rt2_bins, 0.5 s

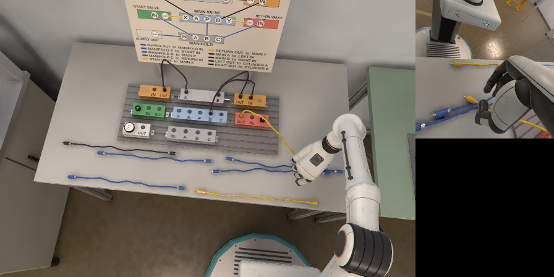R 542 -52 47, 14 -8 -99, -74 65 -15, 8, tips 24 46 154, 25 88 156, 9 62 105, -14 57 94, -30 55 85. Base. Camera 236 308 1230, 32 3 -95, 10 -100 0

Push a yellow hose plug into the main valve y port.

0 127 118 102 129 128 119 240 128 128 128 128 128 128 128 128 128 128 128 128 128 128 128 128 128 128
